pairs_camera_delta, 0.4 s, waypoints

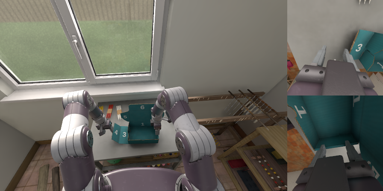R 102 261 837, 8 72 69, -4 -69 72, 66. L -275 282 844, 11 72 69, 99 -10 -6, 57. Base. Camera 853, 0 -72 -69

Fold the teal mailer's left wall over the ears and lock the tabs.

R: position x=+0 y=+7 z=+7 rotation rx=-0.4 ry=-0.1 rz=+0.5 grip=+1 | L: position x=+60 y=-7 z=-7 rotation rx=+0.4 ry=+13.0 rz=-13.6 grip=+1 | base forward=+0 left=+0 turn_left=+0.0
